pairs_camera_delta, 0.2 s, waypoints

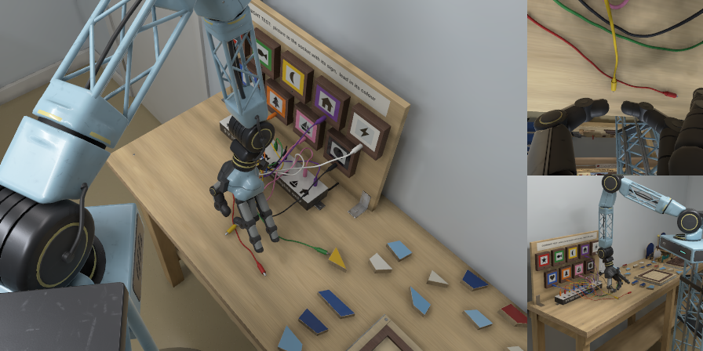R -83 112 1285, -20 79 58, 72 52 -45, 18, tips 0 -22 158, 30 125 157, 0 20 160, -30 125 157. Base. Camera 1156, 0 -60 -80

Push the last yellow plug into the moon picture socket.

position x=-3 y=+12 z=+11 rotation rx=+2.2 ry=+1.9 rz=-0.8 grip=-1 thumb thumb_x=+0 thumb_y=+0 thumb_z=+0 middle middle_x=+0 middle_y=+1 middle_z=+0 ring ring_x=+0 ring_y=+0 ring_z=+0 | base forward=+0 left=+0 turn_left=+0.0
